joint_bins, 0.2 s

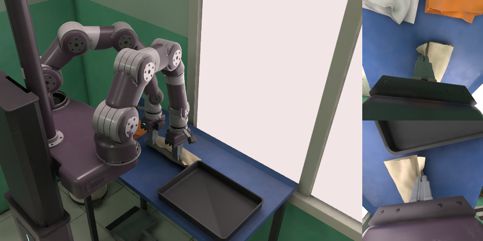R joints -14 39 48 80 -1 16 -75, 395 -109 47, -5 -2 -100, -100 -1 5, 2. L joints -25 44 39 81 0 18 -64, 394 35 49, -5 2 -100, 100 2 -5, 2. Torso joints 805. Base. Camera -444 -913 1041, 60 56 -58, 69 -72 1

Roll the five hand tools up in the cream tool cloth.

129 136 118 118 128 147 128 0 131 137 118 117 131 150 122 0 128 128 128 128
